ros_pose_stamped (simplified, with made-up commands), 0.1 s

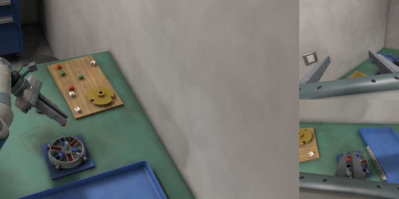R 493 -498 133, 52 -56 -65, -62 -77 15, 13. L 559 -12 463, 55 -83 -7, -83 -55 6, 128. Camera 18 -1344 1222, 51 49 -71, 77 -63 12
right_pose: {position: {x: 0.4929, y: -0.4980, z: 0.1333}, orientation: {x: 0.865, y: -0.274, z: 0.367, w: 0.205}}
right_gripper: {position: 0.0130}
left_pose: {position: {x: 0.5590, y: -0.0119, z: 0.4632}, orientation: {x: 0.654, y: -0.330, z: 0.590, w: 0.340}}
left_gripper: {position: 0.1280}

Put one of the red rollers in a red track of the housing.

right_pose: {position: {x: 0.4553, y: -0.5309, z: 0.1090}, orientation: {x: 0.856, y: -0.300, z: 0.356, w: 0.225}}
right_gripper: {position: 0.0090}
left_pose: {position: {x: 0.5592, y: -0.0119, z: 0.4632}, orientation: {x: 0.654, y: -0.329, z: 0.590, w: 0.340}}
